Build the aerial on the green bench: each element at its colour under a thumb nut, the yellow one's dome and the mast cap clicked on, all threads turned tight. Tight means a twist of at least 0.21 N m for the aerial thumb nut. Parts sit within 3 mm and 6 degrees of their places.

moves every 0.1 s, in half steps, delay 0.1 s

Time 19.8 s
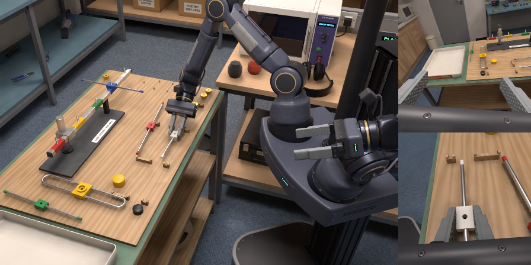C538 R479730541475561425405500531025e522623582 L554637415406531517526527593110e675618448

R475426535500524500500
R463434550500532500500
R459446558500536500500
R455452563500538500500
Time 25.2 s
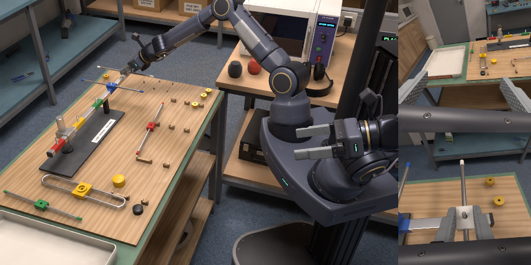C538 R421710624425561525532500595025e527628593 L554637415406531517526527593110e675618448

hold
hold
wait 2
R508482497
R512466497
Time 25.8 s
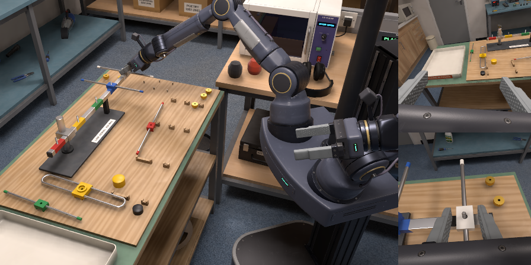C538 R421710624425561525532500595039e527628593 L554637415406531517526527593110e675618448

R516446495
R515440493
R511442495
R505456497
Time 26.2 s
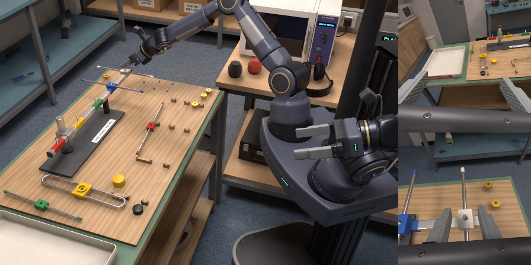C538 R424699623425561525532500595039e535624596 L554637415406531517526527593110e675618448

R502474499
R502488499
hold
hold
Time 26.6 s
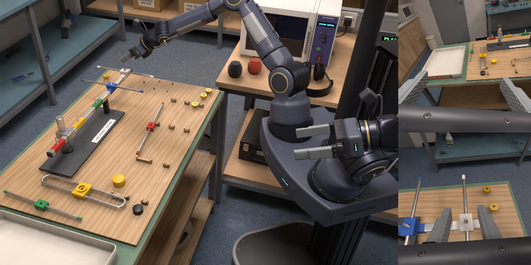C538 R424695623425561525532500595039e537623597 L554637415406531517526527593110e675618448

hold
B505504500
B513511500
B523520499
